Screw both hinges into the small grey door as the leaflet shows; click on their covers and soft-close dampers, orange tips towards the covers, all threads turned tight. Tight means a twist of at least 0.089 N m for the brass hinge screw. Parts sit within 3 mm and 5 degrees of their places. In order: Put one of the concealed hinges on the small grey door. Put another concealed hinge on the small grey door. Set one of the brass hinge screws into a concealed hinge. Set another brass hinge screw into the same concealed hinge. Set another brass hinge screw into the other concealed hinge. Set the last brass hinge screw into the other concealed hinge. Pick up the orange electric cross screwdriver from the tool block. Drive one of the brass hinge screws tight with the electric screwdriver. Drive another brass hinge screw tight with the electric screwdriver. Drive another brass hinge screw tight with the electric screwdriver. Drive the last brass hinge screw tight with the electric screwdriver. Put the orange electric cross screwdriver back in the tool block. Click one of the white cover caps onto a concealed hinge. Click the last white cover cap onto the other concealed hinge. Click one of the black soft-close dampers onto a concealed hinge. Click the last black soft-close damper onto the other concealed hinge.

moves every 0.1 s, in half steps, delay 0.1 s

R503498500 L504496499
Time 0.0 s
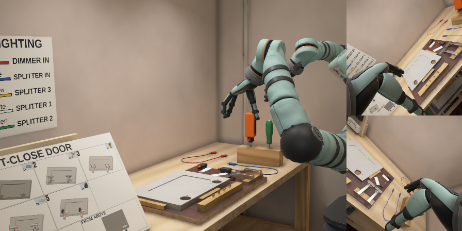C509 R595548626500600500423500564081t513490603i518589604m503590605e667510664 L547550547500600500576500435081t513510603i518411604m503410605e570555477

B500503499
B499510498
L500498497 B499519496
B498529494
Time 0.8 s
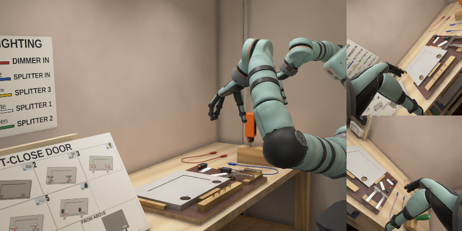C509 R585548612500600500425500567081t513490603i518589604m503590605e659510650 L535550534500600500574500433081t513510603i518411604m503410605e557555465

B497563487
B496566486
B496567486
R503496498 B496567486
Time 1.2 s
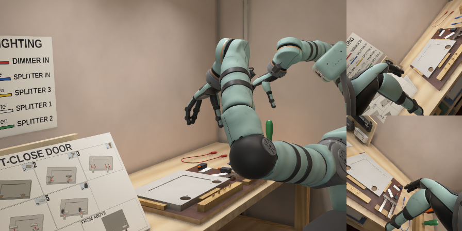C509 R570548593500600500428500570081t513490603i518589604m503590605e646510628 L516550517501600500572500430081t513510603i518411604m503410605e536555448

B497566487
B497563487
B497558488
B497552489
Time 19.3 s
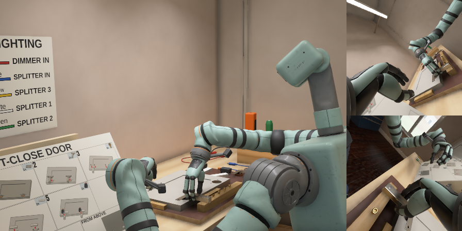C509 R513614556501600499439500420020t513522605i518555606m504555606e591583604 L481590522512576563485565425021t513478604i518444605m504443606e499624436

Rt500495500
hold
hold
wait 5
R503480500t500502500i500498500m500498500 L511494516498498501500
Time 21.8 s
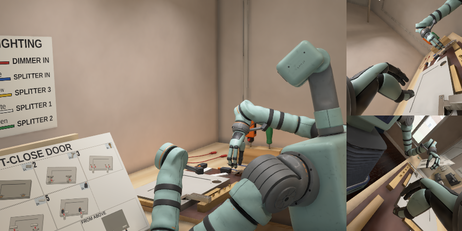C509 R557604615500600500441500420030t513518605i518560606m504560606e637577620 L500593561501579561498561421022t513478604i518444605m504443606e494626466

R545498557
R536500548
R528504537503498500500
R519508523
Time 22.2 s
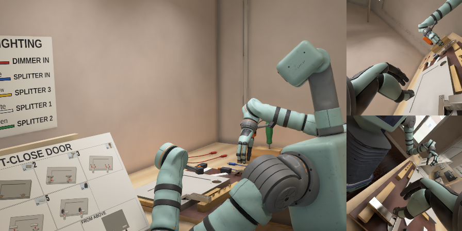C509 R567604630500600500441500419030t513518605i518560606m504560606e643576620 L500593561501579561498561421022t513478604i518444605m504443606e494626466

R511512512500500500500
R505508504
hold
hold
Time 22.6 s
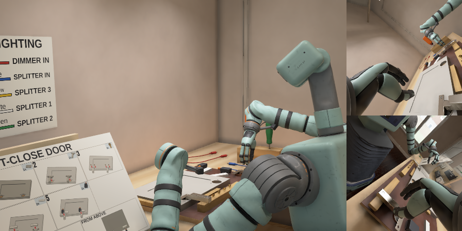C509 R569607632499600500441499419030t513518605i518560606m504560606e643577620 L500593561501579561498561421022t513478604i518444605m504443606e494626466

hold
hold
R500496497
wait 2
R500512497
R501526494
R501530494
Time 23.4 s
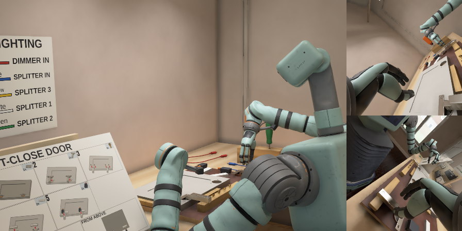C509 R569608632500600500441500419030t513518605i518560606m504560606e643577619 L500593561501579561498561421022t513478604i518444605m504443606e494626466

R502526496
R503520498
R502514499
R500506497
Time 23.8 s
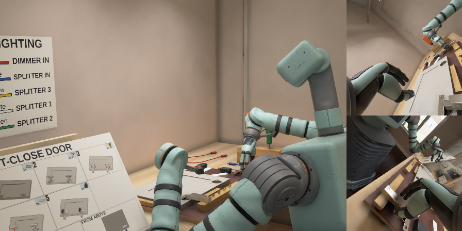C509 R569614632499600500441500419030t513518605i518560606m504560606e644581619 L500593561501579561498561421022t513478604i518444605m504443606e494626466

R500500497
hold
hold
Rt500505500i500493500m500494500
hold
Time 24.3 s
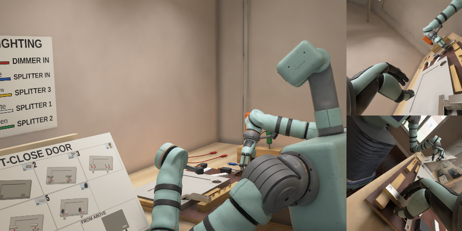C509 R569616632499600500441500419030t513518605i518560606m504560606e644582619 L500593561501579561498561421022t513478604i518444605m504443606e494626466

Rt500505500i500493500m500494500
Rt500505500i500493500m500494500
Rt500504500i500493500m500494500
Rt500502500i500496499m500494499
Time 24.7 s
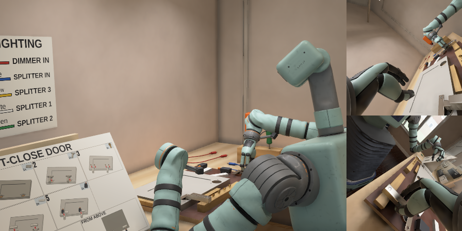C509 R569616632499600500441500419016t513524605i518552606m504552606e644582619 L500593561501579561498561421022t513478604i518444605m504443606e494626466

Rt500504499i499495498m500498499
Rt501512497i499492497m500498498
Rt501518494i499489496m500497498
Rt501519494i499488496m500495498
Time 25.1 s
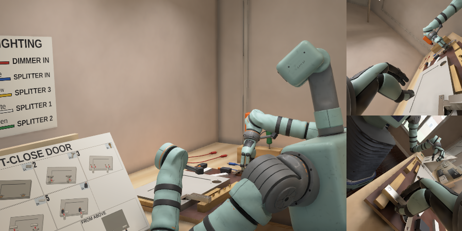C509 R569616632499600500441500419014t513524605i518550606m504551605e644582619 L500593561501579561498561421022t513478604i518444605m504443606e494626466

Rm500494498
Ri499487495
Rt502517494
hold
hold
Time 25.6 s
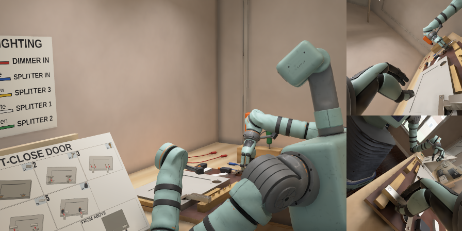C509 R569616632499600500441500419013t512525604i517550606m504551605e644582619 L500593561501579561498561421022t513478604i518444605m504443606e494626466

R500478497
R499456496
R491440484500500497500
R479434466
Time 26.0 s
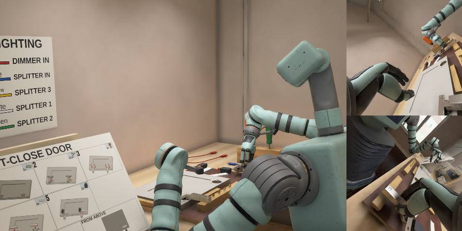C509 R568608631500600500441500419013t512525604i517550606m504550605e643578620 L500593561501579561498561421022t513478604i518444605m504443606e494626466

R456454438498500497500
R436482413495500496500
R432494406
R435496411498500497500
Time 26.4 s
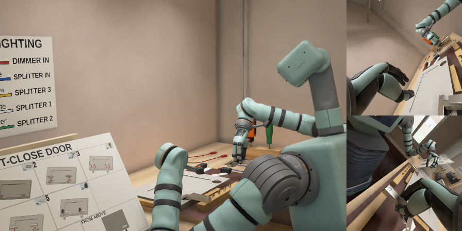C509 R556602614503600498441500419013t512524604i517549606m504550605e635576620 L499594561501579561498561421022t513478604i518444605m504443606e494626466

R445498421498500497500
R453500430496500498500
R464508445e462506495
R474518462
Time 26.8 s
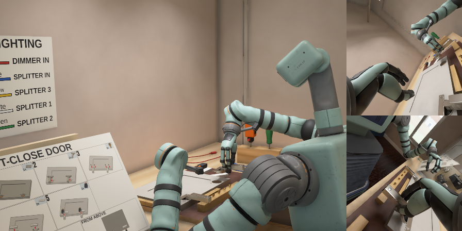C509 R545603599506600496441500419013t512525604i517550606m504550605e625577619 L499594561501579561498561421022t513478604i518444605m504443606e494626466

R488524479
R497522492500500500500
R500512497
hold
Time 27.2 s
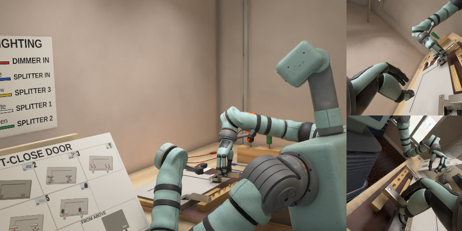C509 R543608597506600496441500419013t512525604i517550606m504550605e623579618 L499594561501579561498561421022t513478604i518444605m504443606e494626466

hold
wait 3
R503496500
hold
hold
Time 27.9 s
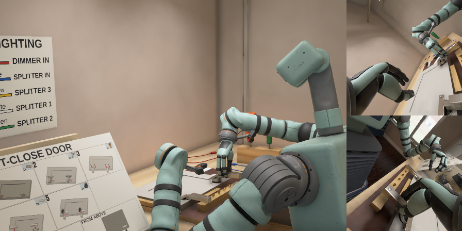C509 R543608597506600496441500419013t512525604i517550606m504550605e623580618 L499593561501579561498561421022t513478604i518444605m504443606e494626466

hold
R502500496500504503500
R503504493498506504500
R504504495
R503502498
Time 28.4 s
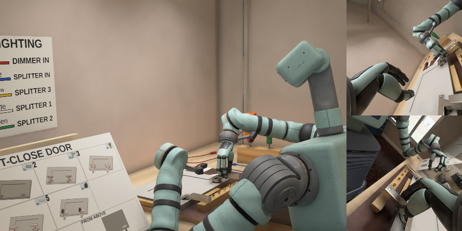C509 R543609596504600495439499421013t512525604i517550606m504550605e625581619 L499593561501579561498561421022t513478604i518444605m504443606e494626466

R502500499
hold
R499498498501500502500
R498498501
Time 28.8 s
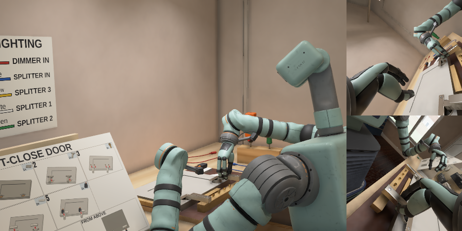C509 R543610596504600495439499421013t512525604i517550606m504550605e625581619 L499594561501579561498561421022t513478604i518444605m504443606e494626466

R500500500502500503500
R503502498503500505500
R505506497503500505500
R503508498503500505500
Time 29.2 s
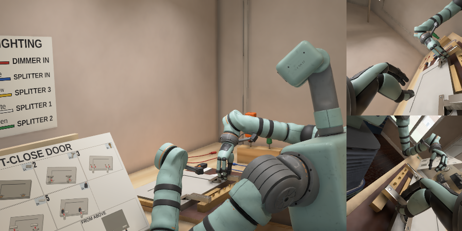C509 R543611596502600497439498421013t512525604i517549606m504551605e625582619 L499593561501579561498561421022t513478604i518444605m504443606e494626466

R503506498503500505500
R503504498503500505500
R503504498
hold
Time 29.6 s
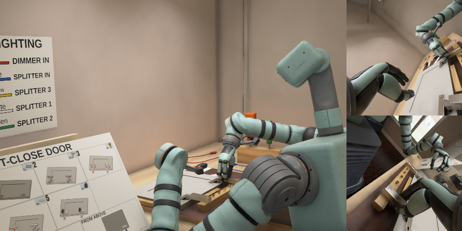C509 R543613596498600499439498421013t512525604i517549606m504551605e627584618 L499593561501579561498561421022t513478604i518444605m504443606e494626466

R502498499
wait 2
Rt501509498i500494498m500497499
Rt501500500i500499500m500499500
Rt500499500i500501500m500501500
Rt500499500i500502500m500502500
Rt500498500i500502500m500503500
Rt500498500i500503500m500503500
Rt500492500i500510500m500509500
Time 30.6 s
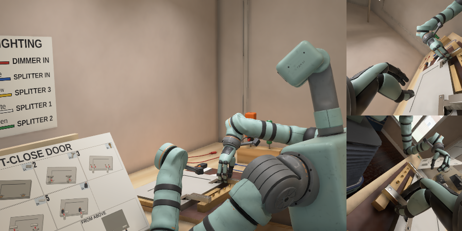C509 R543613596498600499439498421018t512522605i517552606m504553606e627584618 L499594561501579561498561421022t513478604i518444605m504443606e494626466

Ri500510500m500509500
Rt500496500
hold
Ri501501499
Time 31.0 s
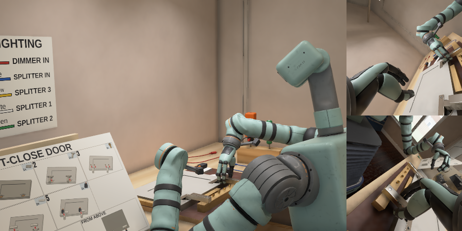C509 R543613596498600499439498421034t512516605i517562606m503562606e627584618 L499593561501579561498561421022t513478604i518444605m504443606e494626466

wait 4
Rm500500499
hold
hold
R502480496500502500500t501506500i500496500m500495500
R503462493500510500500m500496500
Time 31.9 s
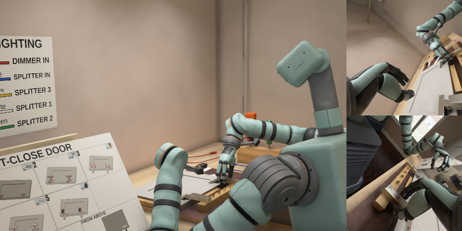C509 R543612596498600499439498421032t512517605i518562605m504562605e627583619 L499594561501579561498561421022t513478604i518444605m504443606e494626466

R503462483498530501500i500496500m500496500
R502472472497548502500t500505500i500496500m500495500
R505482465498558504500i500496500
R505490462498562504500i500496500m500496500
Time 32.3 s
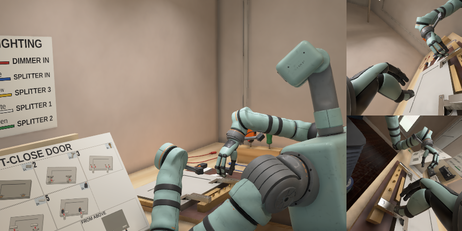C509 R543606592497600499420497440022t513523605i518557605m504556605e631580619 L499593561501579561498561421022t513478604i518444605m504443606e494626466

R505494465497558502500t500504499i500498500m500499500
R503496469497552502500t500501500m500499500
R503498473497544502500t500504499i500498500m500499500
R504498478497536502500t501509497i499494498m500497499
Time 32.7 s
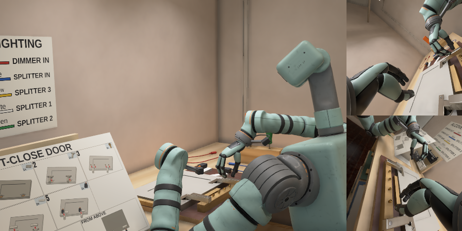C509 R544606585494600500403495478016t513526604i518554605m504554605e635575620 L499593561501579561498561421022t513478604i518444605m504443606e494626466

R503496483498526501500t500499500i500499500m500500501
R501498487498518501500m500501501
R500498493500510500500m500501500
hold
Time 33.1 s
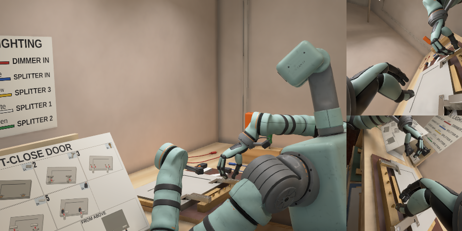C509 R544606582493600500400493497015t513526604i518553605m504553606e633573620 L499593561501579561498561421022t513478604i518444605m504443606e494626466

hold
hold
R503510498
R503522498
R503524498500500503500
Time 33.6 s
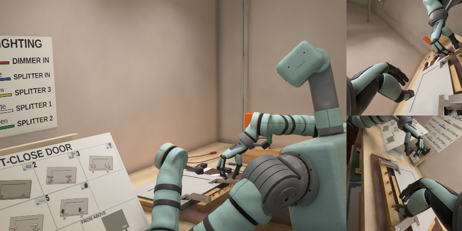C509 R544607582494600500400494497015t513525604i518553605m504553605e633573620 L499593561501579561498561421022t513478604i518444605m504443606e494626466

R503522498
R502516499
R502512499
hold
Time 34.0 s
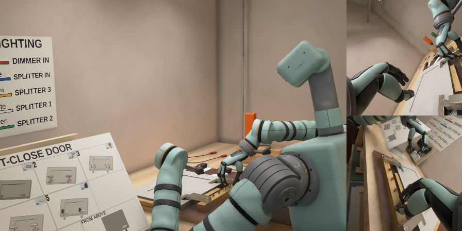C509 R544612581493600499400493497015t513525604i518553605m504553605e634578620 L499593561501579561498561421022t513478604i518444605m504443606e494626466

hold
hold
Rt500504500i500496500m500496500
hold
Rt500504500i500496500m500496500
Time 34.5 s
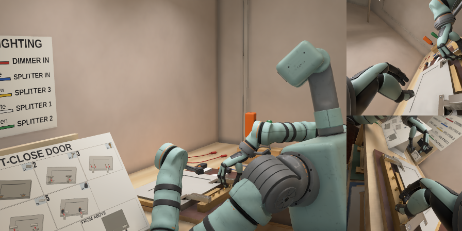C509 R544613581493600499400493497010t513528604i518550605m504551605e634578620 L499593561501579561498561421022t513478604i518444605m504443606e494626466

Rt500504500i500495500m500496500
Rt500504500m500496500
Rt500504500i500495500m500496500
Rt500499500i500495500m500501500
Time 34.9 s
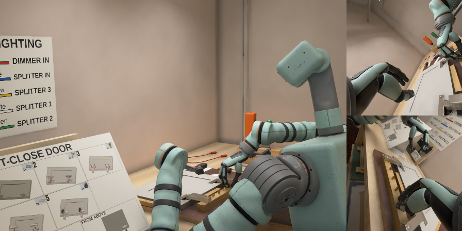C509 R544613581493600499400493497003t513531604i518546605m504547605e634578620 L499593561501579561498561421022t513478604i518444605m504443606e494626466

Rt500502499i500499499m500500499
hold
Rt500504499i499499499m500497500
hold
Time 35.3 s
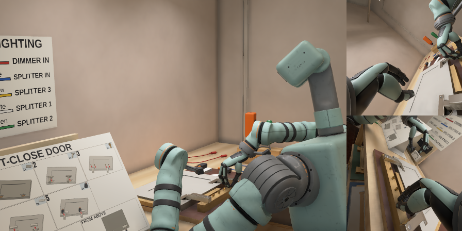C509 R544613581493600499400493497002t513531604i518545605m503548605e634578620 L499594561501579561498561421022t513478604i518444605m504443606e494626466

hold
hold
Rm500498499
hold
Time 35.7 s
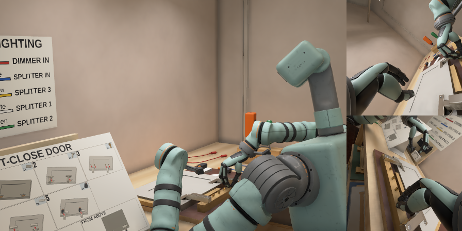C509 R544613581493600499400493497001t513532604i517544605m503547606e634578620 L499593561501579561498561421022t513478604i518444605m504443606e494626466

R502490499
R500474500
R496464512500498500500
R492464535502496499500
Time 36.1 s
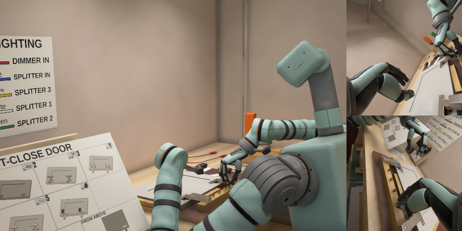C509 R543609583493600499400493496001t513532604i517544605m503547606e634575620 L499593561501579561498561421022t513478604i518444605m504443606e494626466

R487474555502492499500
R484486572500490500500
R484496575500492500500
R485498569500492500500
